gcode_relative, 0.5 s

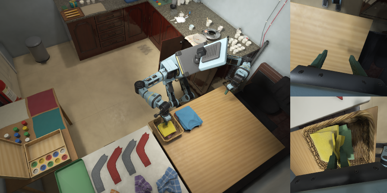R 483 -500 862, 29 2 -96, -96 -5 -29, 10. L 479 206 909, 0 1 -100, 1 100 1, 70. Base. Camera 1039 -1031 2361, -49 27 -83, 45 89 3

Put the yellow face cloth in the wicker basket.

T1 G91 G1 X-7.0 Y0.1 Z-2.1 A0.0 B-0.2 C0.0 S41.1
